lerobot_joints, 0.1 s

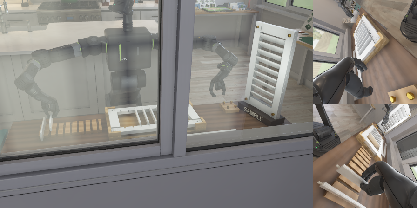R joints 65 77 -62 69 123 -81 -104, 441 -505 881, 21 -1 -98, 6 100 0, 5, tips 15 36 124, 24 56 126, 7 57 125, -10 40 58, -21 40 53. L joints 67 84 -67 87 126 -61 -100, 462 457 907, 42 5 -91, -12 99 0, 53, tips 15 -13 124, 24 -81 126, 6 -81 125, -10 -40 66, -22 -39 59. Torso joints 254. Base. Camera 1936 -357 1653, -86 25 -45, 27 96 1
{"right_j1.pos": 64.9, "right_j2.pos": 77.1, "right_j3.pos": -62.5, "right_j4.pos": 69.2, "right_j5.pos": 123.0, "right_j6.pos": -81.4, "right_j7.pos": -104.4, "right_grip.pos": 5, "right_thumb_x.pos": 14.5, "right_thumb_y.pos": 36.4, "right_thumb_z.pos": 124.3, "right_index_x.pos": 24.0, "right_index_y.pos": 55.7, "right_index_z.pos": 125.9, "right_middle_x.pos": 6.7, "right_middle_y.pos": 56.7, "right_middle_z.pos": 124.9, "right_ring_x.pos": -9.5, "right_ring_y.pos": 40.3, "right_ring_z.pos": 58.1, "right_little_x.pos": -21.3, "right_little_y.pos": 40.1, "right_little_z.pos": 52.8, "left_j1.pos": 67.0, "left_j2.pos": 84.4, "left_j3.pos": -67.3, "left_j4.pos": 87.4, "left_j5.pos": 125.7, "left_j6.pos": -60.9, "left_j7.pos": -100.4, "left_grip.pos": 55, "left_thumb_x.pos": 14.8, "left_thumb_y.pos": -12.8, "left_thumb_z.pos": 124.2, "left_index_x.pos": 23.7, "left_index_y.pos": -80.5, "left_index_z.pos": 125.5, "left_middle_x.pos": 6.2, "left_middle_y.pos": -81.4, "left_middle_z.pos": 125.2, "left_ring_x.pos": -9.8, "left_ring_y.pos": -40.0, "left_ring_z.pos": 66.4, "left_little_x.pos": -21.6, "left_little_y.pos": -39.2, "left_little_z.pos": 59.1, "t1.pos": 253.9, "forward.pos": 0.0, "left.pos": 0.0, "turn_left.pos": 0.0}

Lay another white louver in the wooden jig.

{"right_j1.pos": 67.1, "right_j2.pos": 78.0, "right_j3.pos": -65.5, "right_j4.pos": 78.7, "right_j5.pos": 123.7, "right_j6.pos": -76.3, "right_j7.pos": -96.9, "right_grip.pos": 0, "right_thumb_x.pos": 16.7, "right_thumb_y.pos": 54.2, "right_thumb_z.pos": 117.7, "right_index_x.pos": 21.5, "right_index_y.pos": 45.3, "right_index_z.pos": 122.1, "right_middle_x.pos": 6.0, "right_middle_y.pos": 49.0, "right_middle_z.pos": 121.1, "right_ring_x.pos": -9.6, "right_ring_y.pos": 40.8, "right_ring_z.pos": 57.0, "right_little_x.pos": -21.1, "right_little_y.pos": 40.4, "right_little_z.pos": 52.4, "left_j1.pos": 66.8, "left_j2.pos": 84.3, "left_j3.pos": -67.4, "left_j4.pos": 87.3, "left_j5.pos": 125.7, "left_j6.pos": -60.7, "left_j7.pos": -100.5, "left_grip.pos": 56, "left_thumb_x.pos": 14.6, "left_thumb_y.pos": -13.1, "left_thumb_z.pos": 124.2, "left_index_x.pos": 23.7, "left_index_y.pos": -80.4, "left_index_z.pos": 125.5, "left_middle_x.pos": 6.2, "left_middle_y.pos": -81.2, "left_middle_z.pos": 125.7, "left_ring_x.pos": -9.9, "left_ring_y.pos": -39.4, "left_ring_z.pos": 65.8, "left_little_x.pos": -21.1, "left_little_y.pos": -39.4, "left_little_z.pos": 58.7, "t1.pos": 255.2, "forward.pos": 0.0, "left.pos": 0.0, "turn_left.pos": 0.0}
